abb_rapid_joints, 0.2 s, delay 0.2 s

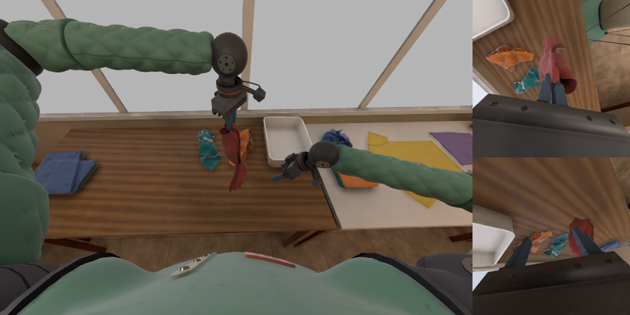R joints 40 68 -65 141 59 -58 20, 500 -187 215, 23 46 -86, -78 61 12, 81. L joints 99 34 -92 129 98 -88 -31, 541 15 436, 0 0 -100, -82 57 0, 5. Torso joints 839. Base. Head 0 52. Camera 137 -3 790, 61 0 -79, 0 -100 0
T_ROB_R: MoveAbsJ [40.5,68.5,-65.2,140.7,59.0,-58.1,19.5], vmax, fine, tool0;
T_ROB_R: g_MoveTo 81.0;
T_ROB_L: MoveAbsJ [99.2,34.5,-91.9,129.0,97.7,-87.9,-30.6], vmax, fine, tool0;
T_ROB_L: g_MoveTo 4.7;
Set_torso [839.0];
Set_base [0.0,0.0,0.0];
Set_head [0.0,52.1];

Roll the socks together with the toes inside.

T_ROB_R: MoveAbsJ [40.3,68.4,-65.3,140.5,58.7,-57.9,19.5], vmax, fine, tool0;
T_ROB_L: MoveAbsJ [103.1,34.4,-89.2,126.6,103.3,-90.2,-26.1], vmax, fine, tool0;
T_ROB_L: g_MoveTo 2.2;
Set_torso [841.8];
Set_head [0.1,51.9];
